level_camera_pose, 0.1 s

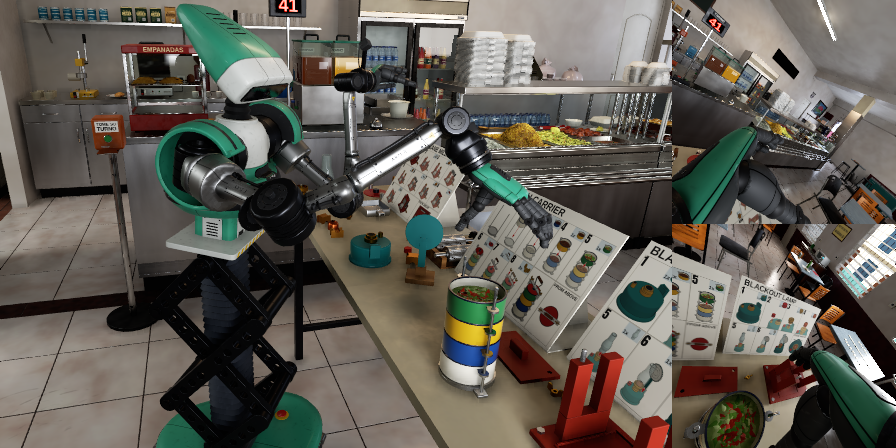R 304 332 845, 0 100 0, 92 0 -39, 96, tips 15 -26 115, 21 119 116, 4 120 117, -12 121 113, -28 116 94. L 214 115 1549, 97 17 17, 13 21 -97, 96, tips 15 12 123, 21 -106 124, 4 -106 125, -13 -107 122, -28 -104 102. Base. Camera 646, 1 35 94, 100 -2 0
R576583461500600500592500461096t500500500i500500500m500500500r500500500l500500500 L553529637597517517513521403096t500500500i500500500m500500500r500500500l500500500 B500500500

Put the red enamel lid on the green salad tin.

Rr500500501l500501499 B500501501
